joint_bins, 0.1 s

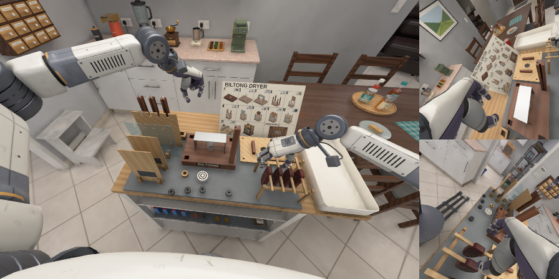R joints 59 60 -69 107 102 -63 -52, 458 -195 184, 0 0 -100, 0 100 0, 67, tips 15 6 124, 24 88 126, 7 88 125, -10 40 66, -21 39 59. L joints 99 41 -93 91 92 -56 7, 624 122 345, 0 0 -100, -73 69 0, 22, tips 15 -21 124, 15 -72 125, 6 -43 74, -10 -40 66, -21 -39 59. Torso joints 864. Base. Head 6 50. Camera 127 8 691, 64 7 -76, 11 -99 0

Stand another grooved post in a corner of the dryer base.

128 128 128 128 128 128 128 179 128 128 128 128 128 128 128 128 128 128 128 128 128 128 128 129 132 126 125 119 126 144 57 128 128 128 128 128 128 128 128 128 128 128 128 128 128 128 128 128 128 128 128 128
